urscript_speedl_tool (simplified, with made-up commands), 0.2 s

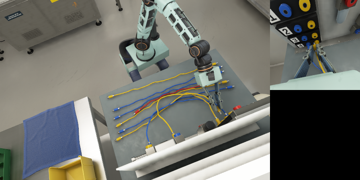R 241 799 282, 26 64 -72, -94 0 -34, 13. Camera 934, -17 88 44, 98 19 0

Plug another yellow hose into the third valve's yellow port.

speedl(in_tool([0.015, 0.010, 0.011, -0.02, 0.00, 0.01]), a=5)
rq_move(255)
